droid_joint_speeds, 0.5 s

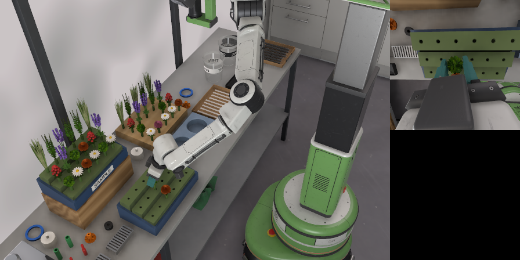R joints -122 73 117 65 -102 -45 51, 455 536 899, 34 6 -94, 18 -98 0, 38. Torso joints 592. Base. Camera -285 1319 2192, 40 -59 -70, -85 -52 -5

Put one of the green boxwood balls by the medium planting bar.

[0.01, -0.04, 0.00, -0.04, 0.01, 0.01, 0.03, 0.46, 0.000, 0.000, 0.000, 0.000]
